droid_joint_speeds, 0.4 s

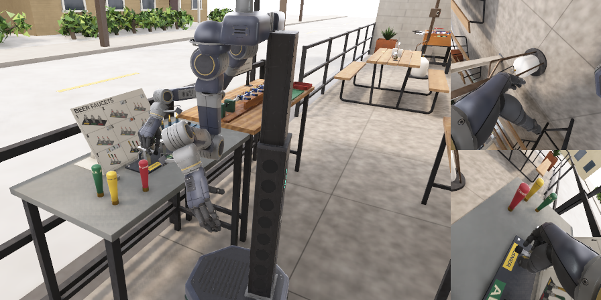R joints 23 39 -83 88 50 -61 -21, 388 70 86, -1 -5 -100, 20 98 -5, 15, tips 15 26 124, 15 68 126, 6 43 74, -10 40 66, -21 39 59. L joints 1 1 89 114 -32 -100 -28, -29 463 138, -59 -43 -69, 5 -87 50, 96, tips 15 12 123, 21 -106 124, 4 -106 125, -13 -107 122, -28 -104 102. Torso joints 734. Base. Camera -269 1202 682, 26 -87 -42, -96 -30 3

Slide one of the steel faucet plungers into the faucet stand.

[0.13, -0.16, -0.14, 0.17, -0.17, 0.07, 0.08, 0.85, 0.000, 0.000, 0.000, 0.000, 0.000, 0.000, 0.000, 0.000, 0.000, 0.000, 0.000, 0.000, 0.000, 0.000, 0.000, 0.01, 0.00, -0.01, 0.00, -0.01, 0.00, 0.00, 0.00, 0.000, 0.000, 0.000, 0.000, 0.000, 0.000, 0.000, 0.000, 0.000, 0.000, 0.000, 0.000, 0.000, 0.000, 0.000, 0.000, 0.000, 0.000, 0.000]
